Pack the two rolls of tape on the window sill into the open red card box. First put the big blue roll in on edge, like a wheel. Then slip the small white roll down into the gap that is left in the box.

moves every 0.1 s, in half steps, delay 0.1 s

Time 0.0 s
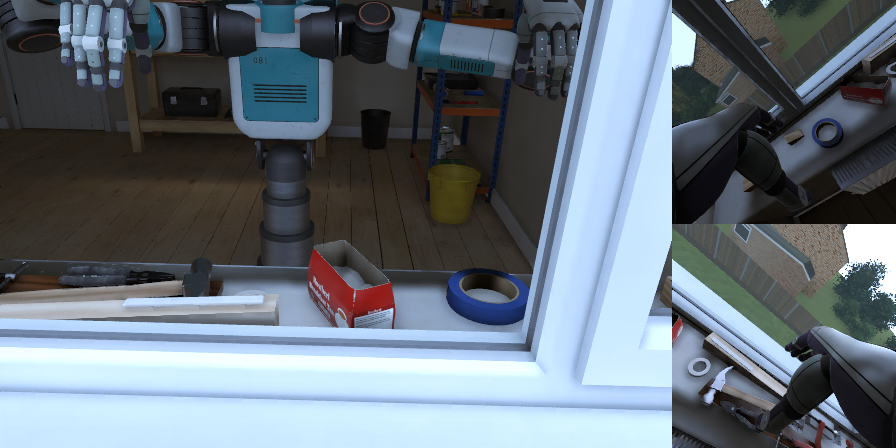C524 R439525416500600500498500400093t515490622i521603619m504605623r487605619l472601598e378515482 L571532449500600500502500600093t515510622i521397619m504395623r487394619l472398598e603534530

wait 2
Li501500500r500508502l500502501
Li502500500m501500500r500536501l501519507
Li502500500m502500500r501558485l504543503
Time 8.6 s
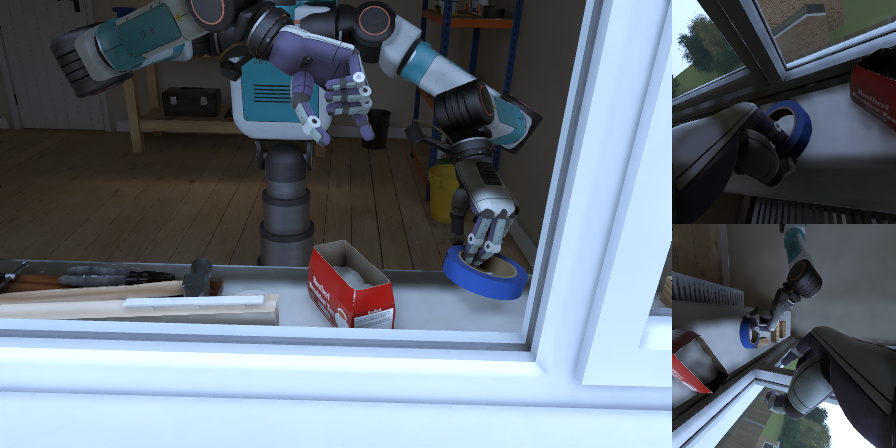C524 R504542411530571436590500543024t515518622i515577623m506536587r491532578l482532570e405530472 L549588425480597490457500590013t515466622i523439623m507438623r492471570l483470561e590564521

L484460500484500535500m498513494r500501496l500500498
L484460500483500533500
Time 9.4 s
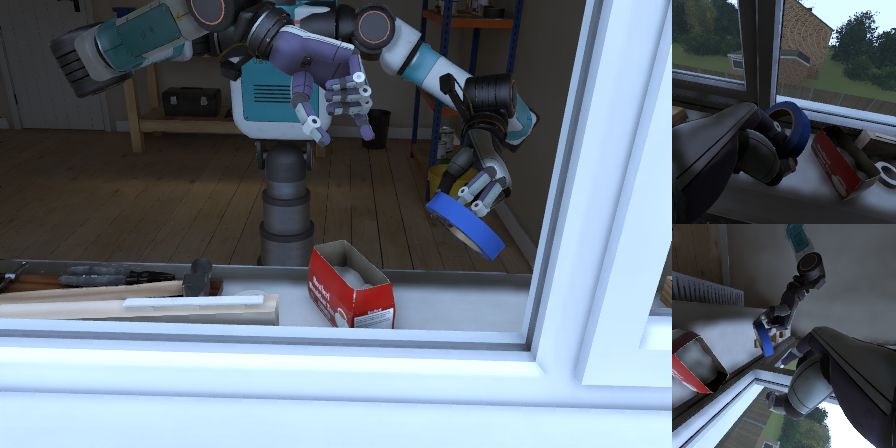C524 R504541411530571436590500543024t515518622i515577623m506536587r491532578l482532570e405530472 L539571423434568468457500590013t515467622i523439623m506439623r492471564l483469557e592567532

L446490490483500533500
L440494490484500535500
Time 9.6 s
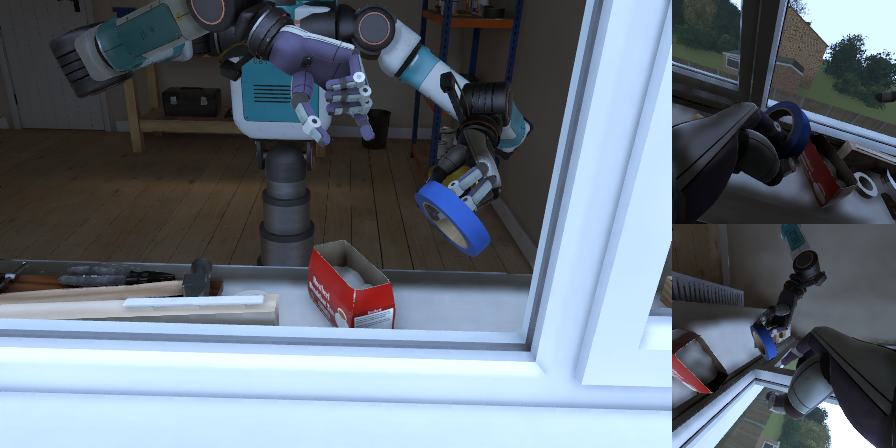C524 R504541411530571436590500543024t515518622i515577623m506536587r491532578l482532570e405530472 L534569423426557465457500590013t516467622i523439623m506439623r492471564l483469556e589572533

L436496491484500535500
L434498489484500535500
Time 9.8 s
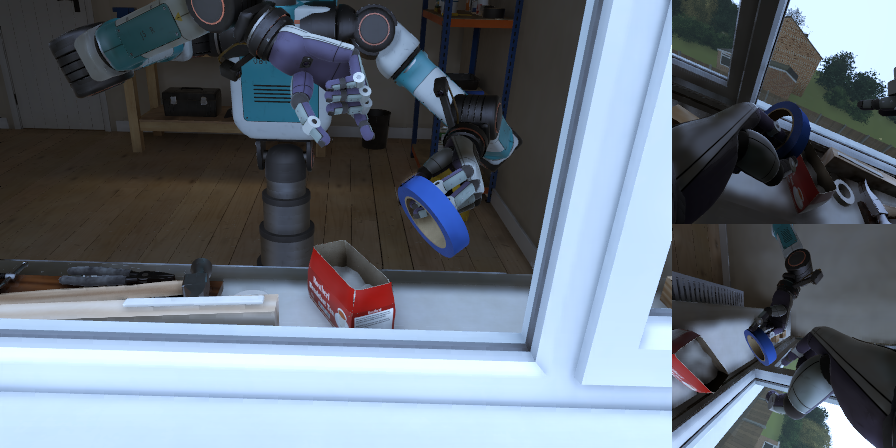C524 R504541411530571436590500543024t515518622i515577623m506536587r491532578l482532570e405530472 L527568421419545461457500590013t516467622i523439623m506439623r492471564l483469556e584579532

L434498489483500533500
L434498489483500533500
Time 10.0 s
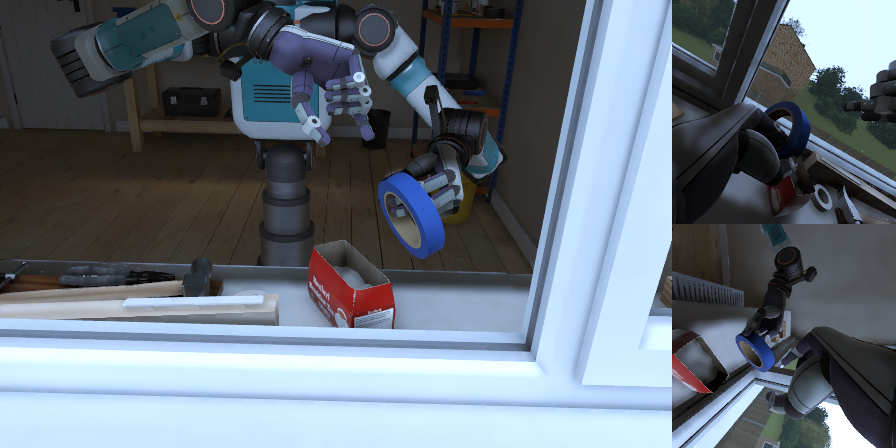C524 R504541411530571436590500543024t515518622i515577623m506536587r491532578l482532570e405530472 L519567420414531459457500590013t516467622i523439623m506439623r492471564l483469556e577586532

L434498489484500535500
L436498489485500532500
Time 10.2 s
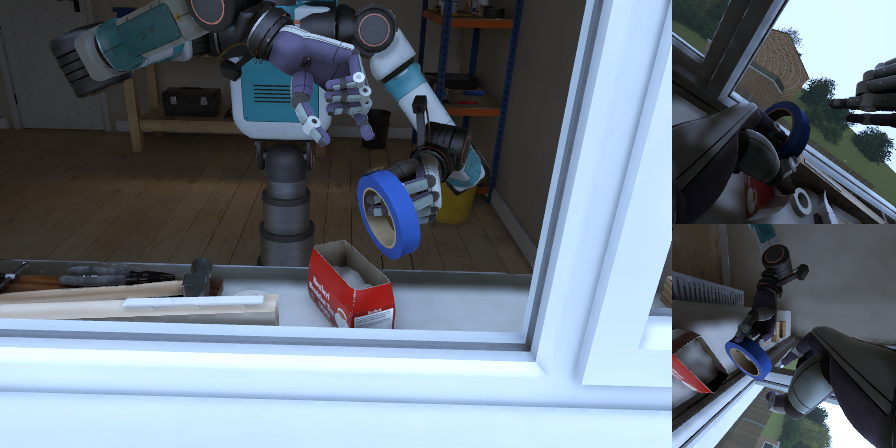C524 R504541411530571436590500543024t515518622i515577623m506536587r491532578l482532570e405530472 L512566418411517458457500590013t516467622i523439623m506439623r492471564l483469556e569593532

L461498493490498519500
L487498499
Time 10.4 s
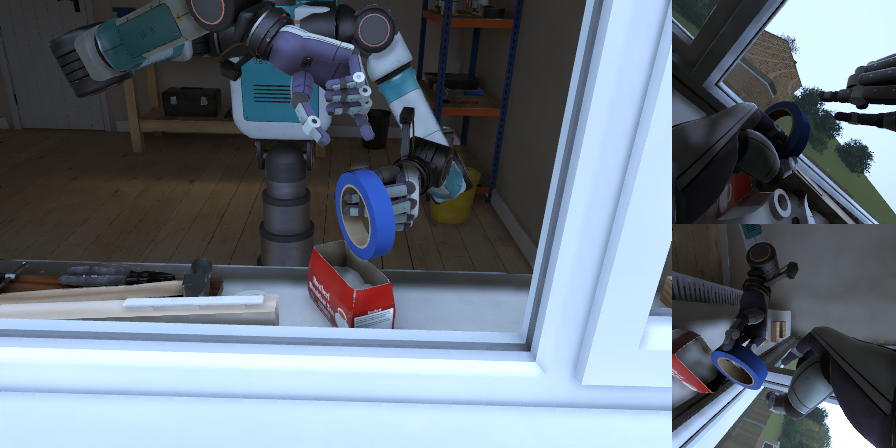C524 R504541411530571436590500543024t515518622i515577623m506536587r491532578l482532570e405530472 L504566417410503457457500590013t516467622i523439623m506439623r492471564l483469556e560598531

hold
R500498502
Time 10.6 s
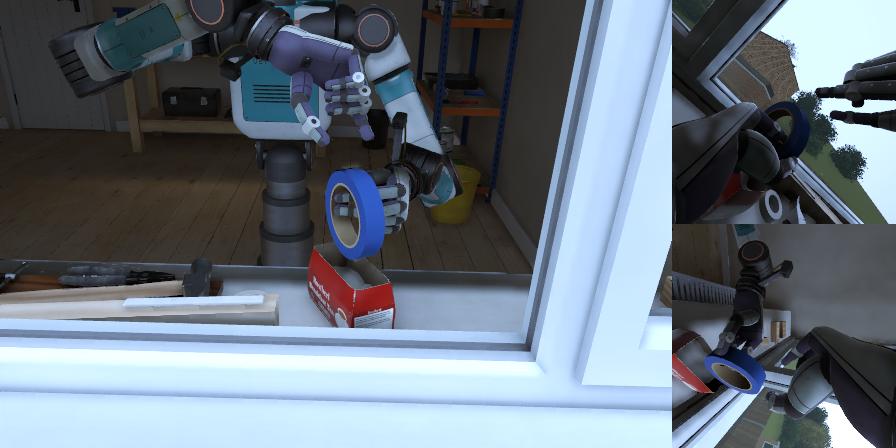C524 R504541411530571436590500543024t515518622i515577623m506536587r491532578l482532570e405530472 L503565416410500456456500590013t516467622i523439623m506440623r492471564l483469556e558599531

R500502500
R504524493501500496500
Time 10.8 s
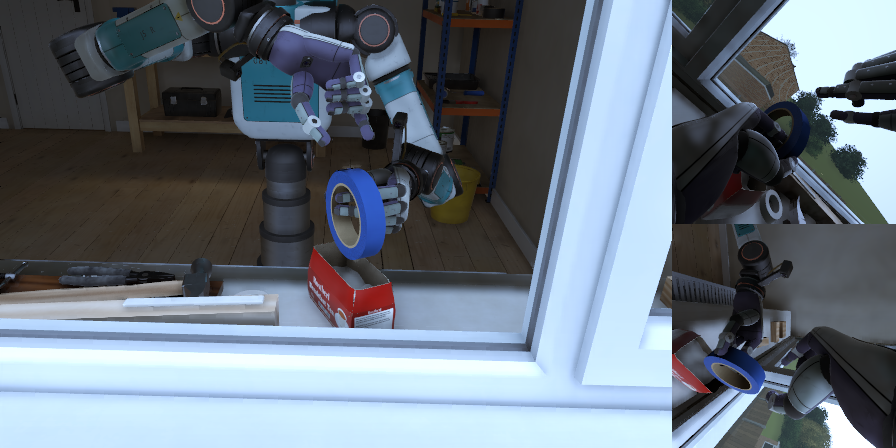C524 R504541411530571436590500543024t515518622i515577623m506536587r491532578l482532570e405530472 L503565417410500456456500590013t516467622i523439623m506440623r492471564l483469556e558599531

R509548486502500493500t500502500i500504500
R508554482503500495500t500503500i500501500 Lt501477490i499511497r499500498
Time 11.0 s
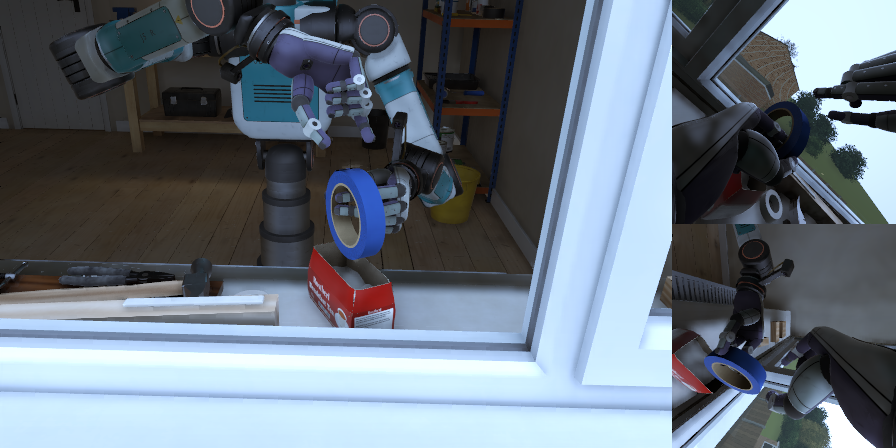C524 R504543411531571437590499543024t515518622i515577623m506536587r491532578l482532570e405532472 L503565417410500456456500590013t516467622i523439623m506440623r492471564l483469556e558599531

R508544484t500503500
R506524492
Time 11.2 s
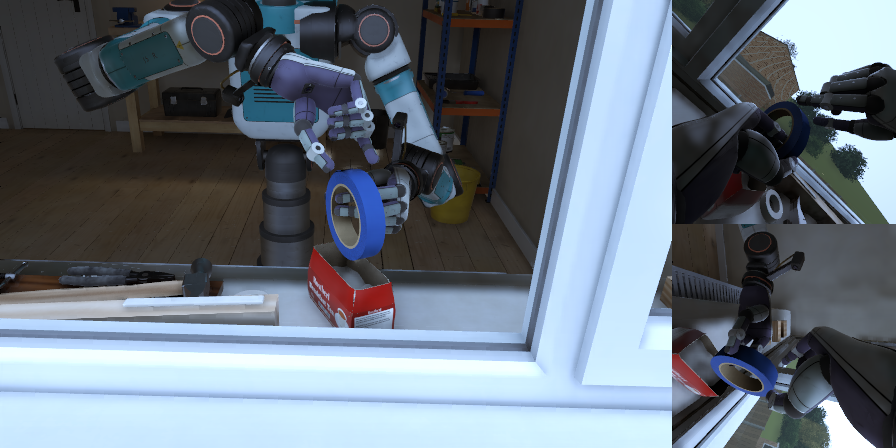C524 R505550409533571438590496543024t515519622i515579623m506536587r491532578l482532570e406536472 L503566416410501456456500590013t516467622i523438623m506439623r492471564l483469556e558599531

hold
hold
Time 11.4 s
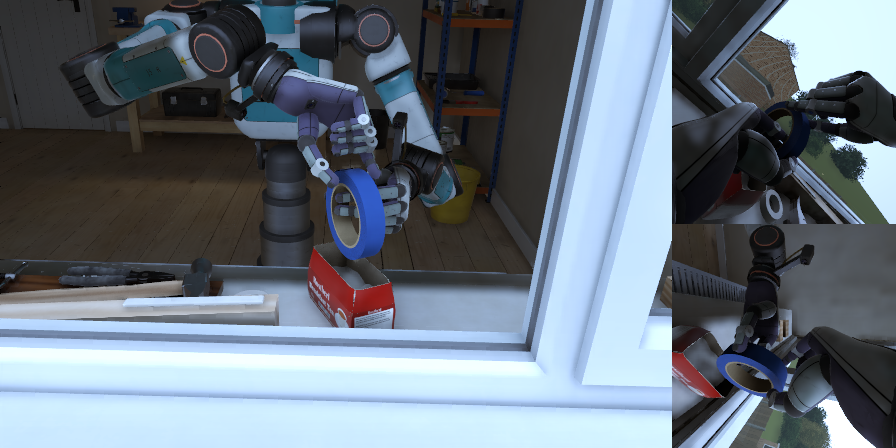C524 R506553407533571438590496543022t515521622i515578623m506536587r491532578l482532570e408538472 L503566417410500456456500590013t516467622i523438623m506439623r492472564l483469556e558599531

Rt500502500i500498500
Rt500505500i500495500
Rt500509500i500493500
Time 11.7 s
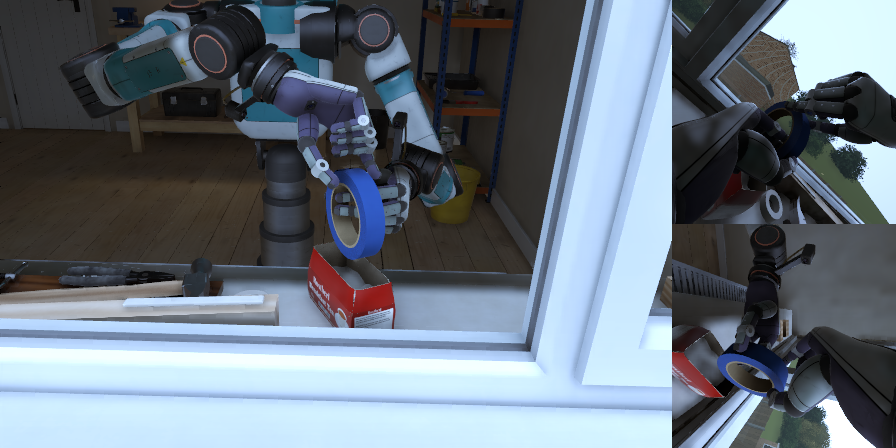C524 R506553407533571438590496543021t515521622i515578623m506536587r491532578l482532570e408538472 L503565417410500456456500590013t516467622i523438623m506439623r492472564l483469556e558599531

Rt500511500i500493500
Rt500504500i500492500
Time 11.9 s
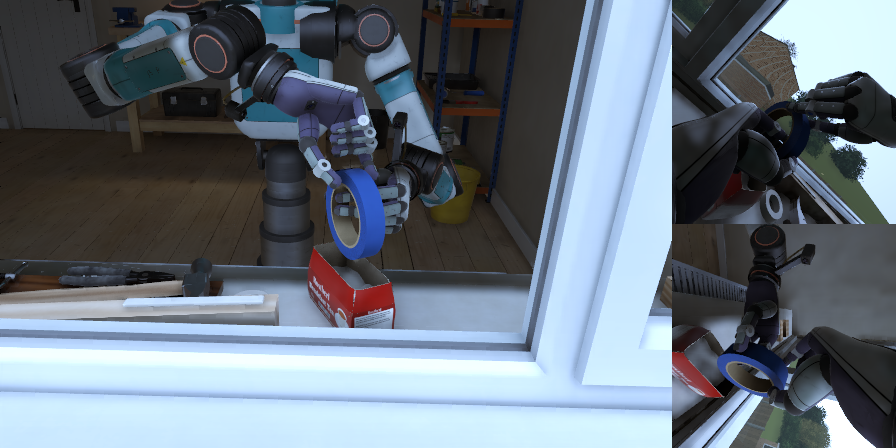C524 R506553407533571438590496543017t515524622i515575623m506536587r491532578l482532570e408538472 L503565417410500456456500590013t516467622i523438623m506439623r492472564l483469556e558599531

Rt500504500i500492499
Rt500499500i501493499
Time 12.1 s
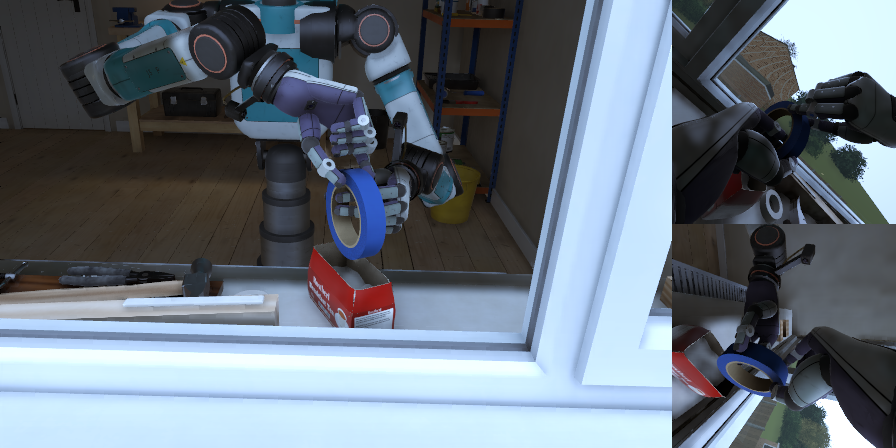C524 R506553407533571437590496543007t515530622i515569623m506536587r491532578l482532570e408538472 L503565417410500456456500590013t516467622i523438623m506439623r492472564l483469556e558599531

R500500502t500506498m500500499
Rt501515494i502487497m500499496r500499496l501500498
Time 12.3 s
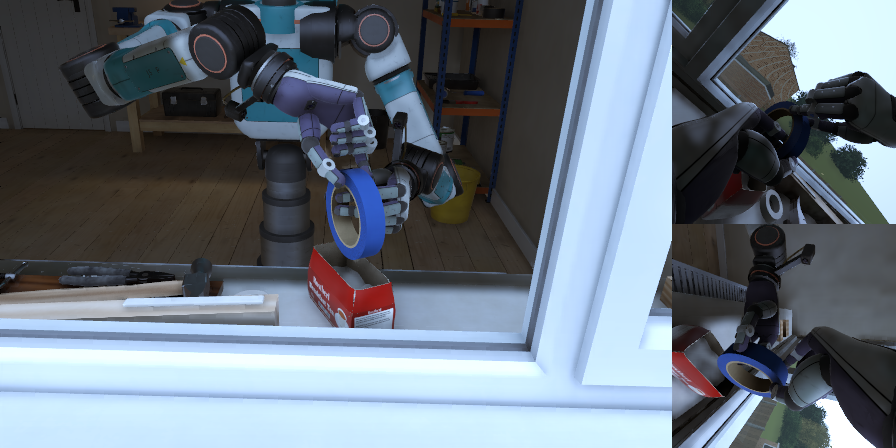C524 R506553407533571438590496543007t515529623i515566623m506536587r491532578l482532570e408538472 L503566417410501456456500590013t516467622i523438623m506439623r492472564l483469556e558599531

Rt502523491i503480495m500498496l501499496
Rt503523491i503477494m500498496r500499496l502499496
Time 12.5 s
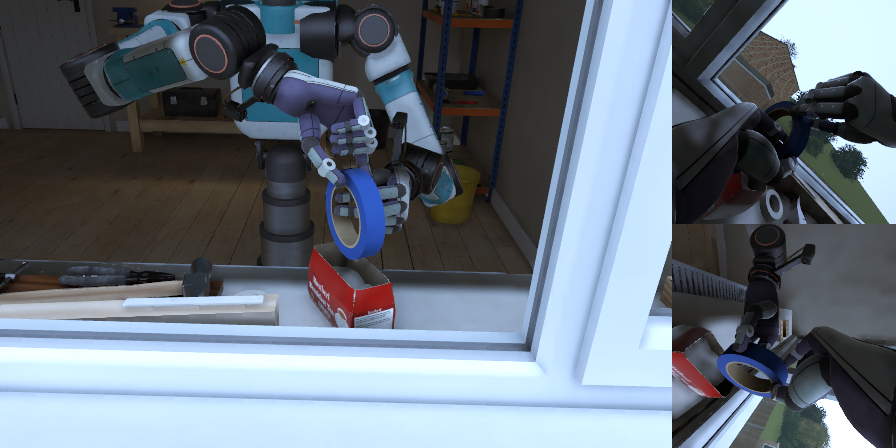C524 R506553407533571437590496543005t515531622i516566623m506536586r491531578l482532570e408538472 L503566417410501456456500590013t515467622i523438623m506439623r492472564l483469556e558599531

Rt503521491m500498496r500499496l502499496
Rm500498496r500499496l502500496
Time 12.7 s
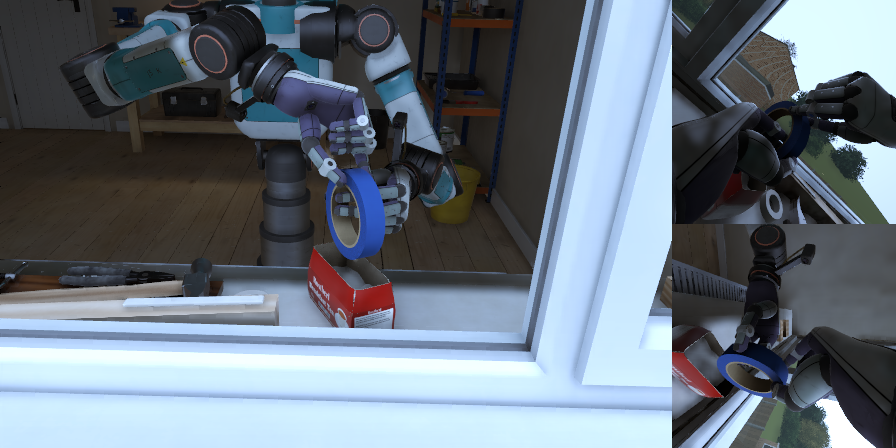C524 R506553407533571437590496543004t515532622i516566623m506534583r491531575l483531567e408538472 L503566417410500456456500590013t515467622i523438623m506439623r492472564l483469556e558599531

Rt503522491m500499496r500499496l501499496
Rm500499496r500499496l501499496
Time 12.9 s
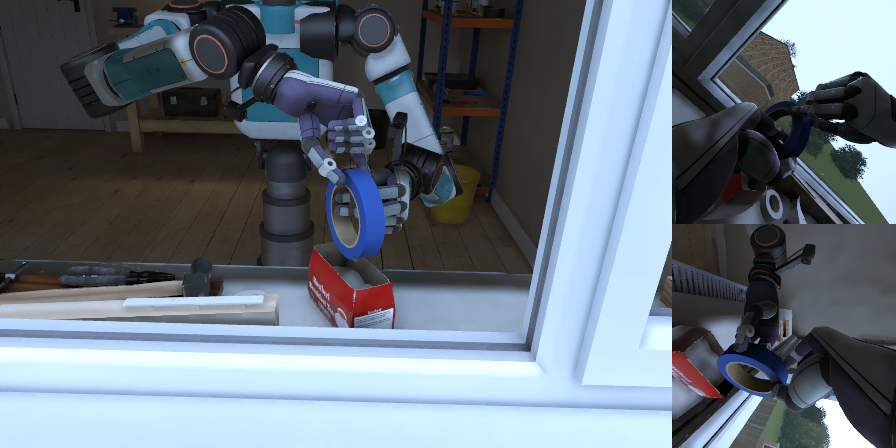C524 R506553408533571438590496543003t515531622i515565623m506534581r491530574l483531565e408538472 L503566417410500456456500590013t515467622i523438623m506439623r492472564l483469556e558599531

Rm500499496r500499496l500500497 Lt501483493i499508498m500508496r500500499
Rm500499496r500499496 Lt500494498i500503499m500503499
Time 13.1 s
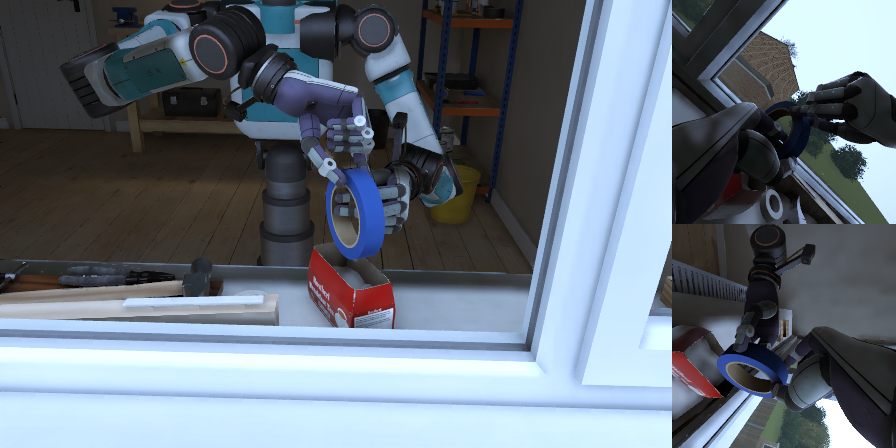C524 R506553408533571438590496543003t515531622i515565623m506533578r492529571l484530561e408538472 L503566417410500456456500590013t515467622i523438623m506439623r492472564l483469556e558599531

Rm500499496r500499496l500501498 Lt500501500i500499500m500499500r499500500
Rm500499496r500499496l500501498 Lr499500500
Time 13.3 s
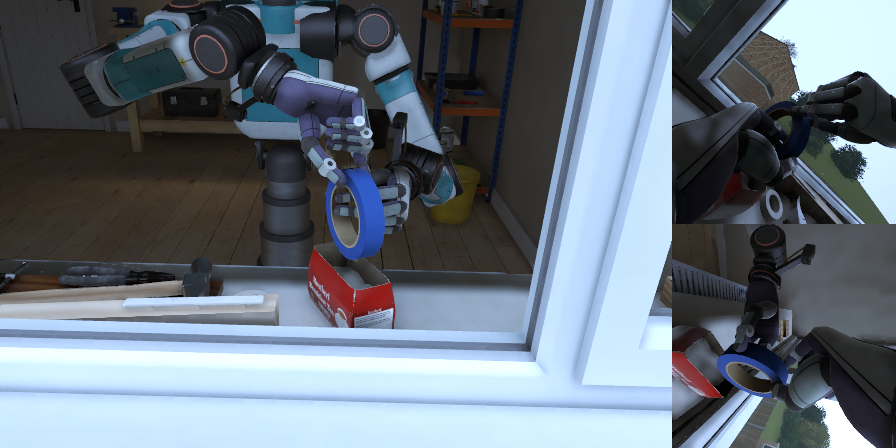C524 R506553408533571438590496543002t515531622i515565623m507532575r492529569l483530560e408538472 L503566417410500456456500590015t515468622i524438623m506439623r492472564l483469556e558599531

Li500499500m500499500r500500499
Rm500500497r500500496l500500499 Lt500500499i500499500m500499500r500500499
Lt500502500i500497500m500497500
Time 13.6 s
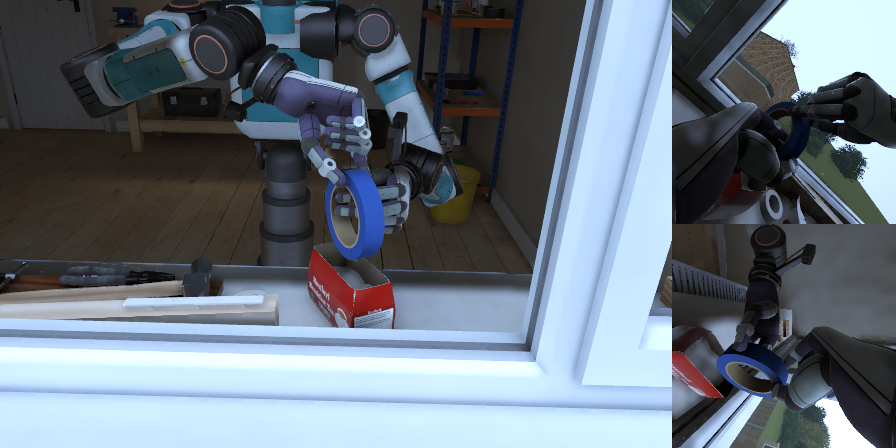C524 R506553408533571438590496543002t515531622i515565623m507531573r492528567l483531558e408538472 L503565417410500456456500590017t515469622i524437623m506438623r491472564l482469556e558599531

Lt500507500i500493500m500493500r500500503l500500502
Lt500508500i500492500m500491500r500501505l500500507
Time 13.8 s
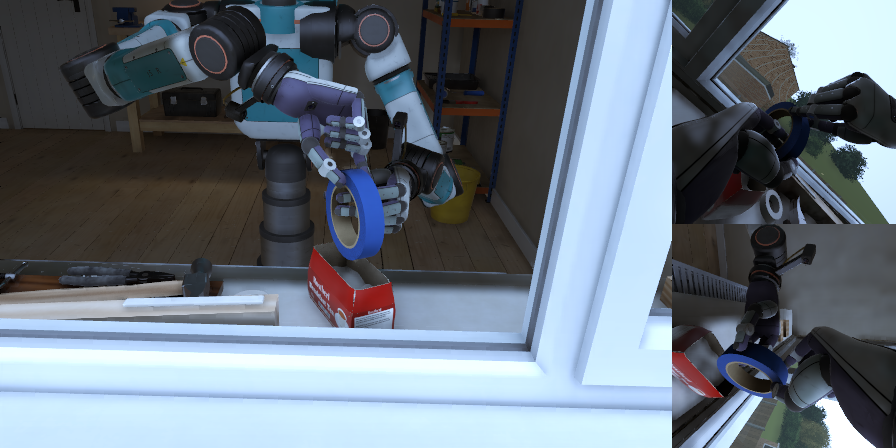C524 R506553408533571438590496543002t515531622i515565623m507532571r492528565l483531557e408538472 L503565417410500456456500590019t515470622i524436623m506437623r492472564l482469556e558599531

Lt500506500r500498509l500500510
Li500498500r500499506
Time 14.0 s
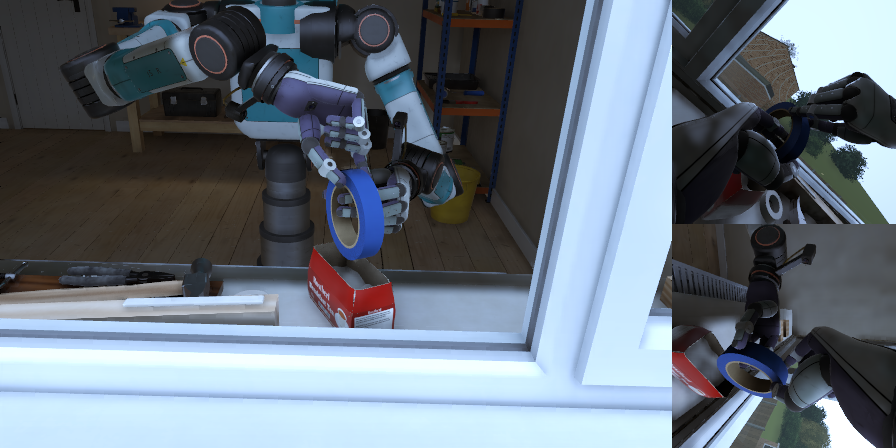C524 R506553408533571438590496543002t515531622i515565623m507532571r492528565l483531557e408538472 L503565417410500456456500590029t515475622i524430623m506431623r492472567l482469559e558599531

Lr500499504l500499506
L503500503r500499503l500499505
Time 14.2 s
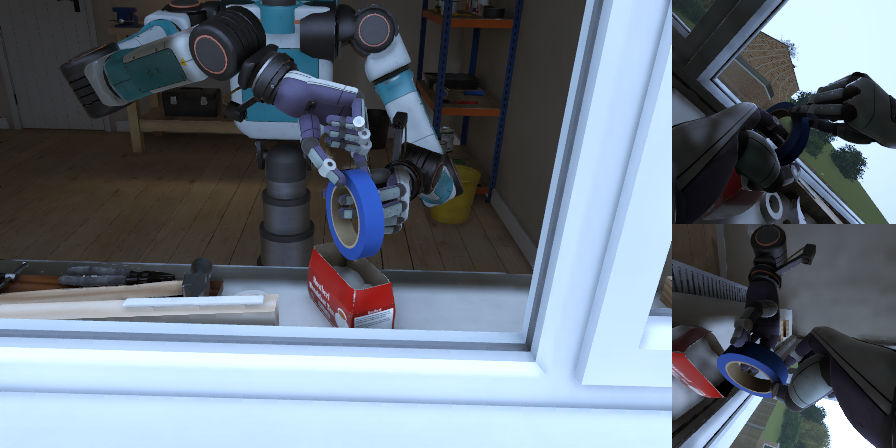C524 R506553408533571438590496543002t515531622i515565623m507532571r492528565l483531557e408538472 L503565417410500456456500590034t515477622i524428623m506428623r492471573l482469565e558599531

L521500511r500499503
R498502500 L542496523t500501500i500498500m500498500
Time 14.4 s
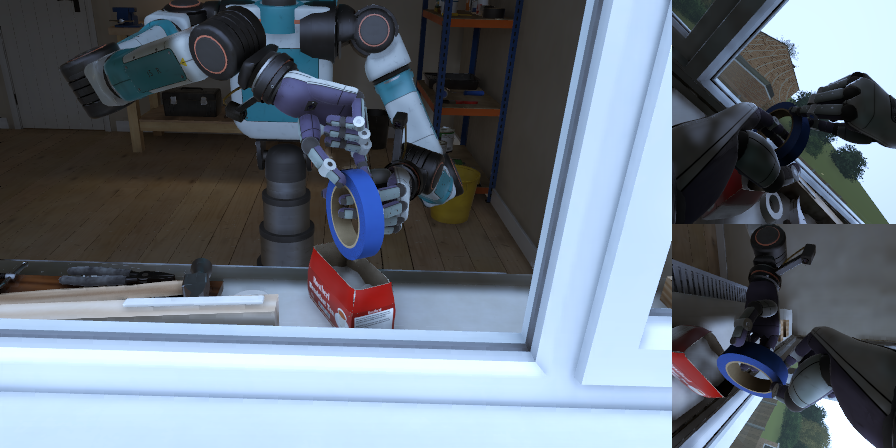C524 R506553408533571438590496543002t515531622i515565623m507532571r492528565l483531557e408538472 L503566417410501456456500590034t515477622i524428623m506428623r492470575l482469567e558599531

R499524502500500498500 L555490532t500505500i500494500m500495500r499499502l500499502
R499546504501502496500 L557486540t500508500i500491500m500492500
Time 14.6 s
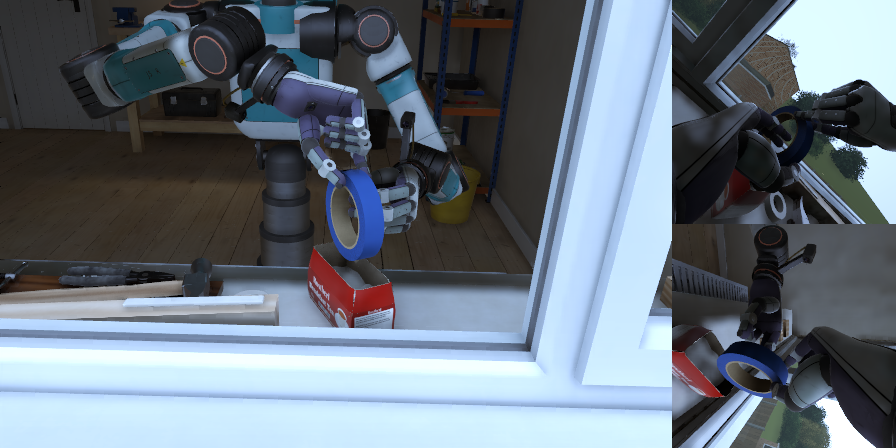C524 R506554407533571438590496543002t515531622i515565623m507532571r492528565l483531557e408538472 L508565419410501456456500590035t515477622i524428623m506427623r492470577l482468569e562598534

R500558502e494530508 L558478546t500509500i500491500m500492500e572456551
R502556501e498526507 L562470553e575446556
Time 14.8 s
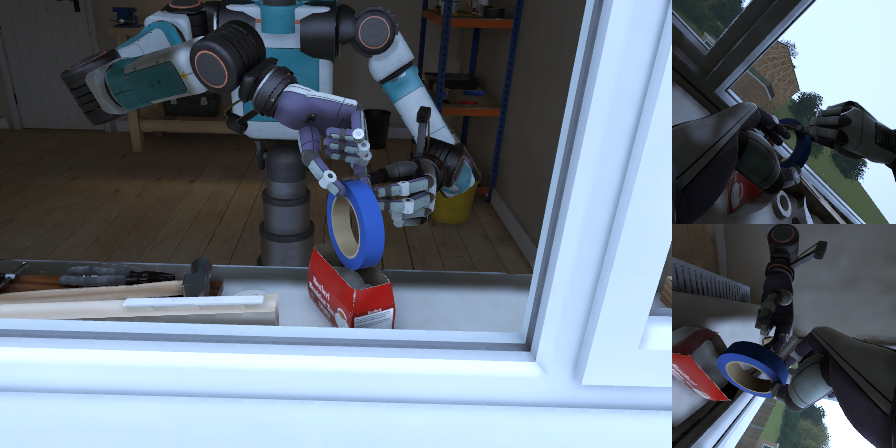C524 R506559408534571438590495543002t515531622i515565623m507532571r492528565l483531557e407542473 L514564423410501456456500590043t515481622i524423623m506423623r491469578l481468570e569594539

R508550506e501526506 L563466557e572440561
R512544507e505524505 L561468557e571432565
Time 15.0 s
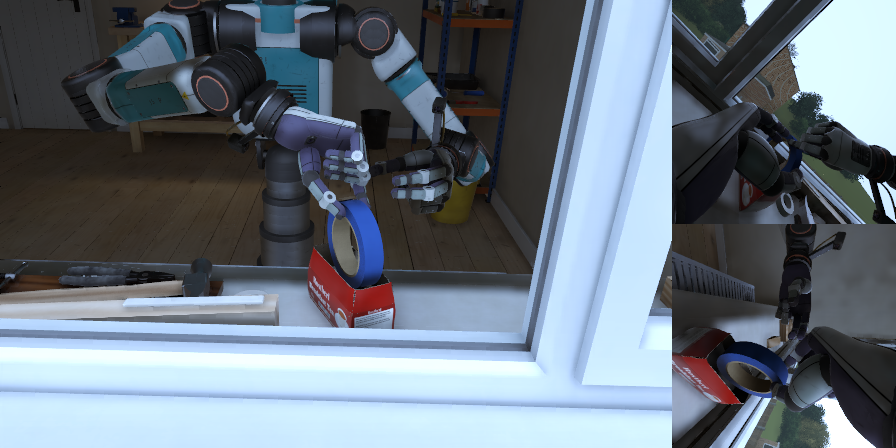C524 R506565408534571438590494542002t515531622i515565623m507532571r492528565l483531557e407545473 L521561429410501456456500590053t515486622i524418623m506418623r491469578l481468570e578589545

R514534507e509518502 L563466557e574416567
R514528509e507514502 L560468553e569402564
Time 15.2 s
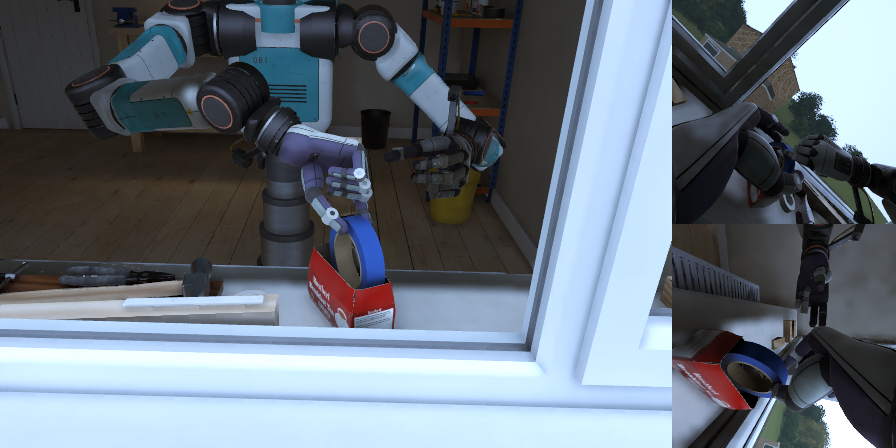C524 R508570408534571438590494542002t515531622i515565623m507532571r492528565l483531557e407547474 L528557435410501456456500590055t515487622i524417623m506418623r491469578l481468570e585581553

R514522507 L535480533e544430539
R512514505 L511492510e515472511
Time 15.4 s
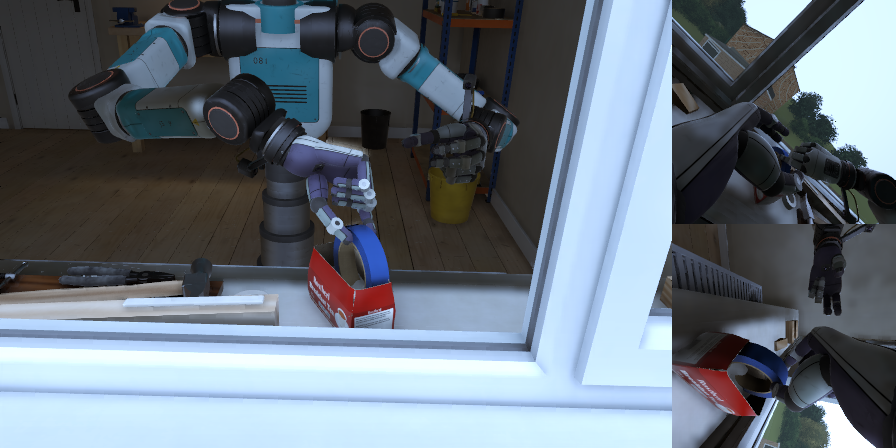C524 R509574409534571438590494542002t515531622i515565623m507532571r492528565l483531557e408549474 L535554441410501456456500590055t515487622i524417623m506418623r491469578l481468570e593571560

R507508504 Le502496500
R503500503 Le500498500
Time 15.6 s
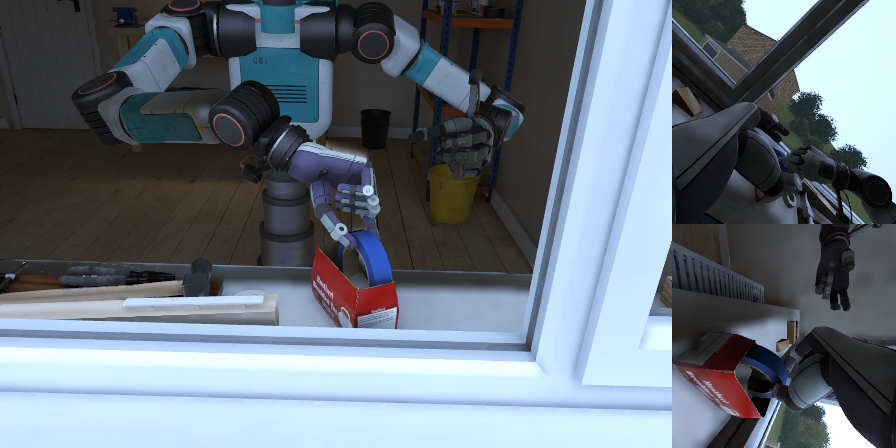C524 R510576410533571438590494542002t515531622i515565623m507532571r492528565l483531557e409550474 L536553443410501456456500590055t515487622i524417623m506418623r491469578l481468570e595568561

Le500500500
Le500500500
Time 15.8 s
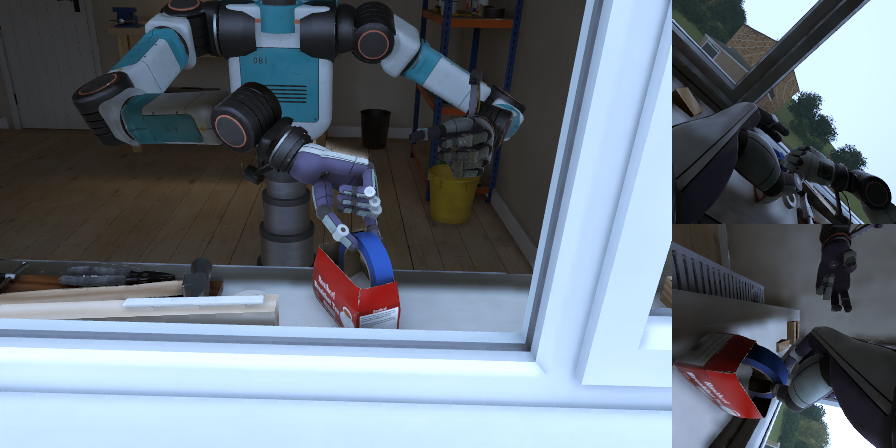C524 R511576410533571438590494542002t515531622i515565623m507532571r492528565l483531557e409550474 L536553442410501456456500590055t515487622i524417623m506418623r491469578l481468570e595567561

Rt504521492m500501499r500501498 Le500500500
Le500500500
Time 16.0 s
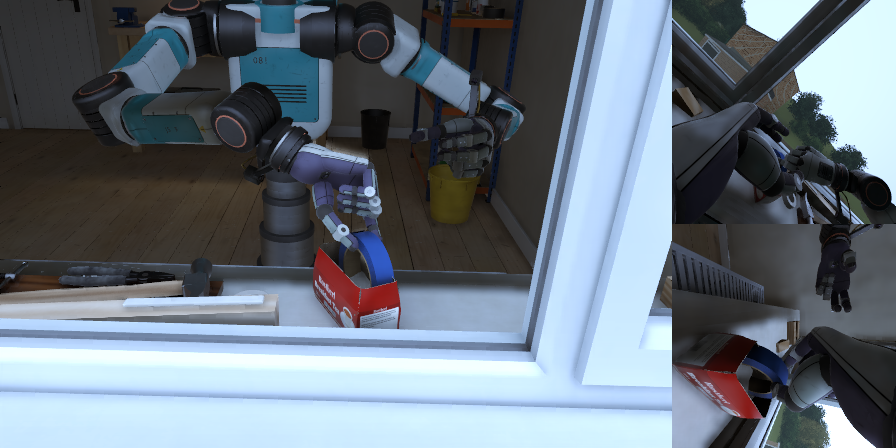C524 R511576410534571438590494542002t515531622i515565623m507532571r492528565l483531557e409550474 L536553442410501456456500590055t515487622i524417623m506418623r491469578l481468570e595567561

R499500502 L499498502e500500500
Le500500500
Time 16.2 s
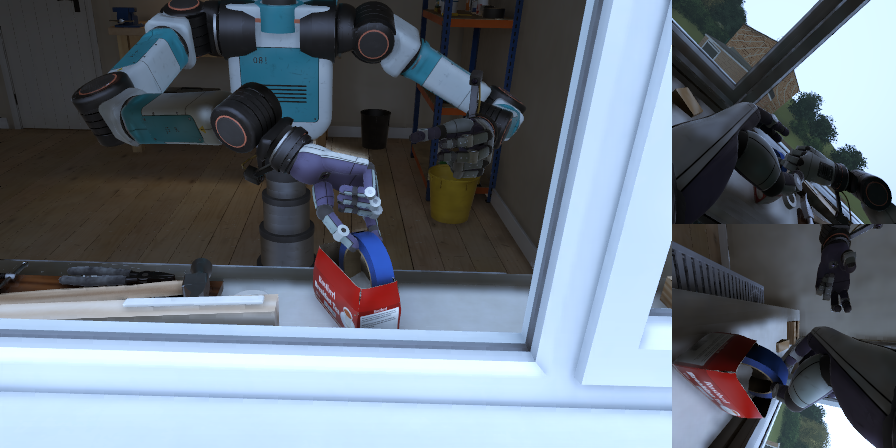C524 R511576410534571438590494542003t515531622i515565623m507533570r492529564l483531557e409550474 L536553442410501456456500590055t515487622i524417623m506418623r491469578l481468570e595567561

R501498498t502511497i502489498r500500499 L501500498
Rt499500500i500501500r500500501
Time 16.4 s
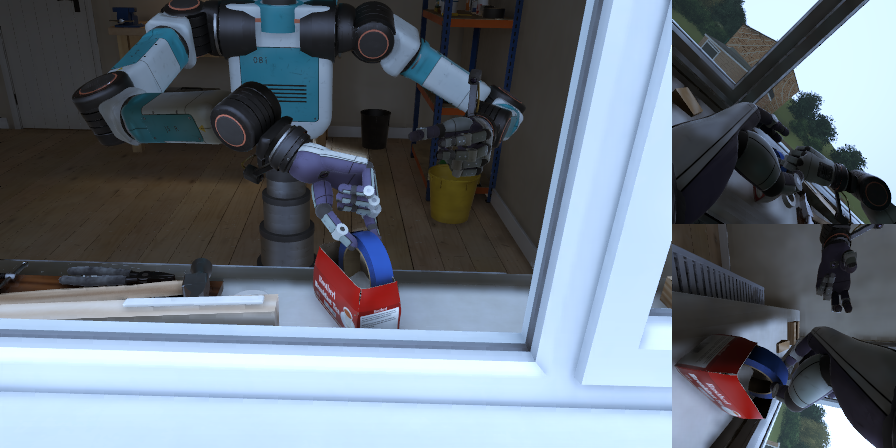C524 R511576410533571438590494542003t515531622i515565623m507533570r492529564l483531557e409550475 L536553443410500456456500590055t515487622i524417623m506418623r491469578l481468570e595567562

Rr500500501
Rt500500499r499500500
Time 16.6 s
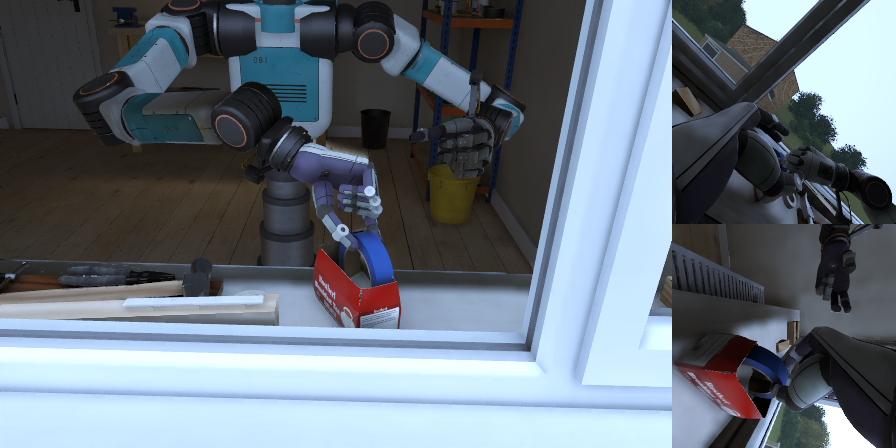C524 R511576410534571438590494542004t515530622i516566623m507533570r492529564l483531557e409550475 L537553442410500456456500590055t515487622i524417623m506418623r491469578l481468570e595567561

Rt500500499i499500500r500500499
R500498500t501499500i500501500
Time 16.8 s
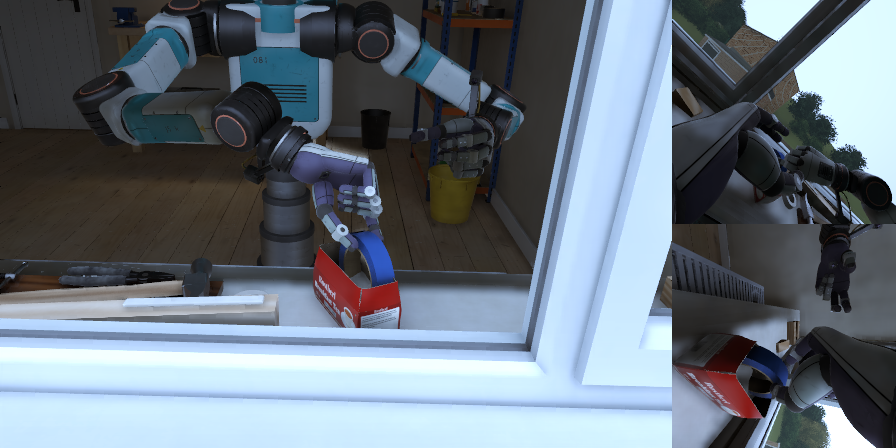C524 R511576410534571438590494542005t514529622i515567623m507533570r492529565l483531557e409550475 L536553442410500456456500590055t515487622i524417623m506418623r491469578l481468570e595567561

Rt501495500i500505500m500500501r501500500
Rt501491500i500509500m500502505r500500503l500499505
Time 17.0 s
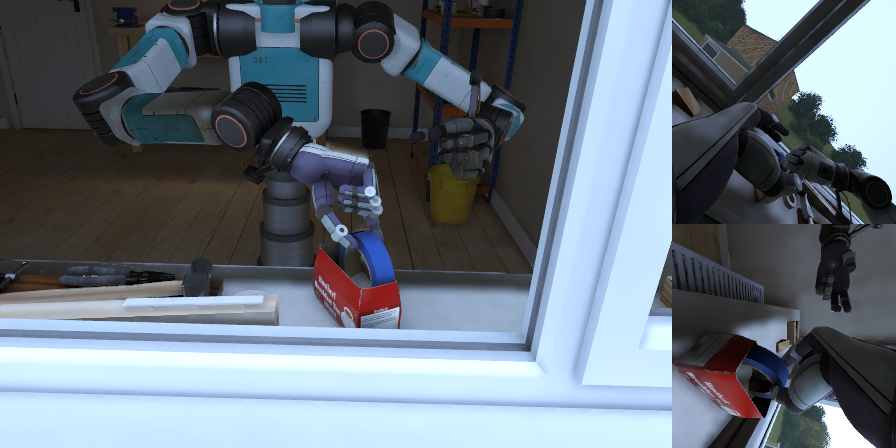C524 R511576410534571438590494542007t515528622i515568623m507533570r492529565l483531557e409550475 L537553442410500456456500590055t515487622i524417623m506418623r491469578l481468570e595567561

Rt500493500i500507500m500501510r499501509l500501509
Ri500503500m500500510l500501507
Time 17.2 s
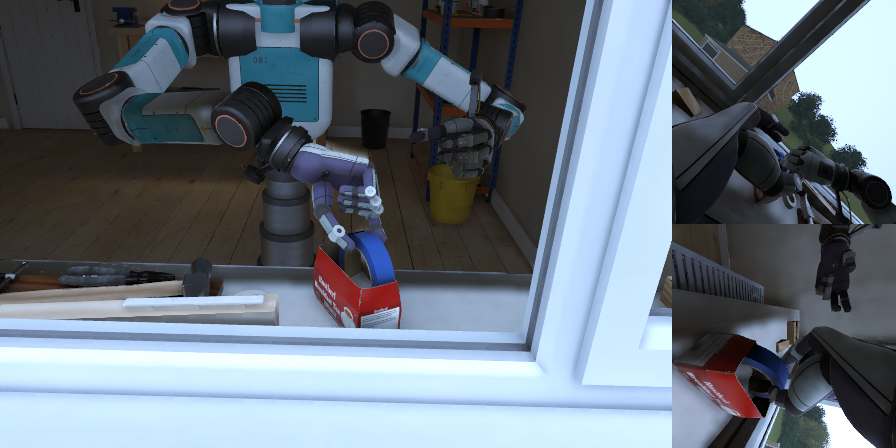C524 R511576410534571438590494542016t515523622i515573623m507534573r493529567l483530559e409550474 L537553442410500456456500590055t515487622i524417623m506418623r491469578l481468570e595567561

Rm500502509l500501504
Rm500502507r500501503l500501502
